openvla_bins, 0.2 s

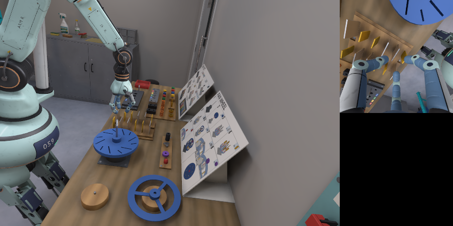R -233 -19 895, -15 87 47, -99 -15 -5, 41, tips 0 -28 147, 24 15 146, -25 15 146. Base. Camera 569, 14 -87 -47

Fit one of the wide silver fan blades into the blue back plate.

128 129 129 128 128 128 68 128 132 128 124 126 128 132 126 128 128 128 128
